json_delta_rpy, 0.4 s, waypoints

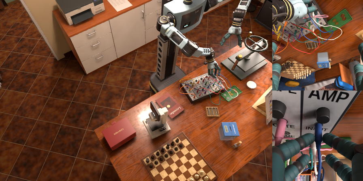R 478 53 851, 64 2 -77, -3 100 0, 10, tips 19 -11 130, 19 15 130, -19 20 131, -19 -20 131. L 438 136 1145, 33 -30 -90, 68 74 0, 112, tips 19 66 131, 19 -66 131, -19 -66 131, -19 66 131. Base. Camera 1010 -980 2265, -47 23 -85, 53 85 -6

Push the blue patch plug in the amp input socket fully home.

{"right": {"position": {"x": 0.0, "y": 0.1, "z": 0.0}, "grip": 0.00, "thumb": {"thumb_x": 0.0, "thumb_y": 15.5, "thumb_z": -6.2}, "index": {"index_x": 0.0, "index_y": -9.8, "index_z": -3.4}, "middle": {"middle_x": 0.0, "middle_y": -0.2, "middle_z": -0.1}, "ring": {"ring_x": 0.0, "ring_y": -0.1, "ring_z": 0.0}}, "left": {"position": {"x": 0.1, "y": -0.1, "z": 0.0}, "thumb": {"thumb_x": 0.0, "thumb_y": -0.2, "thumb_z": -0.2}, "index": {"index_x": 0.0, "index_y": -0.3, "index_z": -0.1}, "middle": {"middle_x": 0.0, "middle_y": 0.0, "middle_z": -0.5}, "ring": {"ring_x": 0.0, "ring_y": -0.6, "ring_z": -0.2}}, "base": {"forward": 0.1, "left": -0.2, "turn_left": 0.0}}
